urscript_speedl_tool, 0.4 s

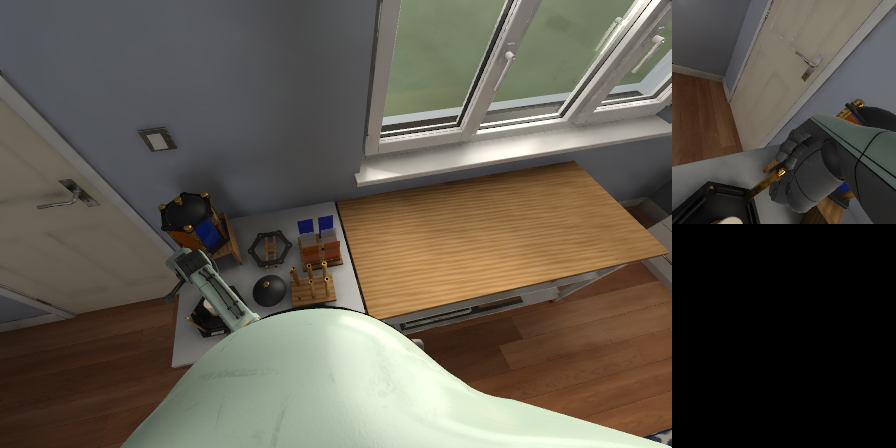R -494 869 385, -6 100 3, -79 -7 60, 30, tips 19 32 149, 31 81 150, 8 81 150, -13 48 79. Base. Camera 1787, 0 82 57, 100 0 0

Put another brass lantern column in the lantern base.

speedl(in_tool([-0.030, -0.040, -0.088, 0.02, 0.00, 0.00]), a=5)
rq_move(187)
set_thumb([0.000, 0.000, 0.000])
set_index([0.000, 0.000, 0.000])
set_middle([0.000, 0.000, 0.000])
set_ring([0.000, 0.000, 0.000])
set_base([0.000, 0.000, 0.000])
